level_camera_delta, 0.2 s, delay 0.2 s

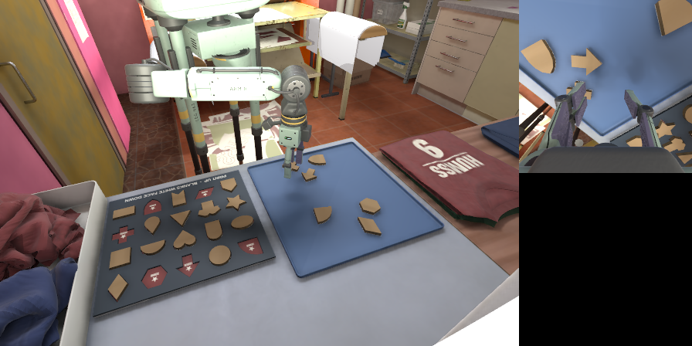R 68 494 611, -1 100 0, -37 0 -93, 64. Base. Camera 558, -3 65 76, 100 5 0

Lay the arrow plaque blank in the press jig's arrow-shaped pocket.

R556518514500509499500 B500500500
